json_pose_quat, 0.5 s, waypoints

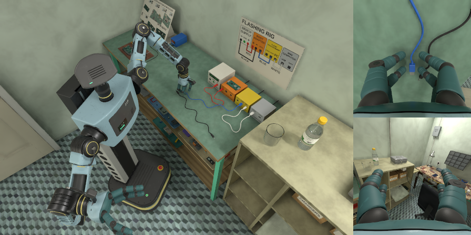R 456 -411 471, 96 28 -7, 29 -94 18, 112, tips 19 -66 131, 19 66 131, -19 66 131, -19 -66 131. L 241 482 28, 3 -1 -100, -30 -96 0, 25, tips 19 21 131, 19 -21 131, -19 -21 131, -19 20 131. Base. Camera 686 -510 1157, -29 53 -80, 92 39 -7
{"right": {"position": [0.456, -0.411, 0.471], "rotation": [0.036, -0.712, -0.168, -0.680], "gripper": 0.112, "thumb": [0.019, -0.066, 0.131], "index": [0.019, 0.066, 0.131], "middle": [-0.019, 0.066, 0.131], "ring": [-0.019, -0.066, 0.131]}, "left": {"position": [0.241, 0.482, 0.028], "rotation": [0.003, 0.989, -0.149, 0.016], "gripper": 0.025, "thumb": [0.019, 0.021, 0.131], "index": [0.019, -0.021, 0.131], "middle": [-0.019, -0.021, 0.131], "ring": [-0.019, 0.020, 0.131]}, "base": [0.000, 0.000, 0.000]}

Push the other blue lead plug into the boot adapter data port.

{"right": {"position": [0.456, -0.410, 0.471], "rotation": [0.036, -0.712, -0.168, -0.681]}, "left": {"position": [0.241, 0.481, 0.015], "rotation": [0.003, 0.988, -0.154, 0.016], "gripper": 0.010, "thumb": [0.019, 0.012, 0.131], "index": [0.019, -0.012, 0.131], "middle": [-0.019, -0.013, 0.131], "ring": [-0.019, 0.014, 0.131]}}
